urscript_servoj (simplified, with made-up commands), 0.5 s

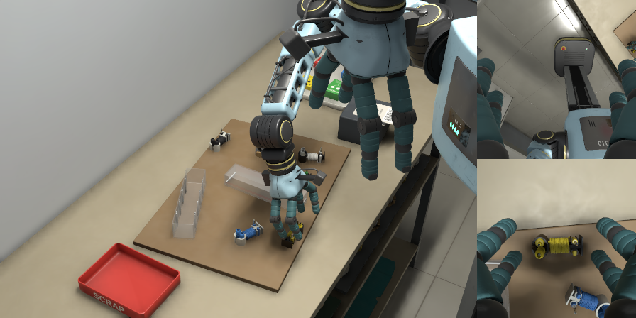R joints 63 71 -97 117 87 -65 0, 315 -235 69, -23 24 -94, 74 68 0, 75, tips 19 -45 131, 19 46 131, -19 45 131, -19 -45 131. L joints 156 10 -147 47 -23 115 -72, 463 197 634, 0 0 -100, 0 -100 0, 112, tips 19 66 131, 19 -66 131, -19 -66 131, -19 66 131. Torso joints 777. Base. Camera 766 705 1040, -25 -75 -61, -95 32 0
right: servoj([1.1054, 1.2424, -1.6878, 2.0452, 1.5245, -1.1303, 0.0013])
right: rq_move(85)
right: set_thumb([0.019, -0.045, 0.131])
right: set_index([0.019, 0.046, 0.131])
right: set_middle([-0.019, 0.045, 0.131])
right: set_ring([-0.019, -0.045, 0.131])
left: servoj([2.7153, 0.1743, -2.5575, 0.8186, -0.4101, 2.0066, -1.2592])
left: rq_move(0)
left: set_thumb([0.019, 0.066, 0.131])
left: set_index([0.019, -0.066, 0.131])
left: set_middle([-0.019, -0.066, 0.131])
left: set_ring([-0.019, 0.066, 0.131])
set_torso([0.777])
set_base([0.000, 0.000, 0.0000])

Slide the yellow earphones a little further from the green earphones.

right: servoj([1.0944, 1.2321, -1.6891, 2.0324, 1.5299, -1.1186, -0.0063])
right: rq_move(84)
right: set_index([0.019, 0.045, 0.131])
right: set_middle([-0.019, 0.045, 0.132])
left: servoj([2.7160, 0.1750, -2.5573, 0.8202, -0.4097, 2.0063, -1.2585])
set_base([0.000, 0.000, 0.0004])
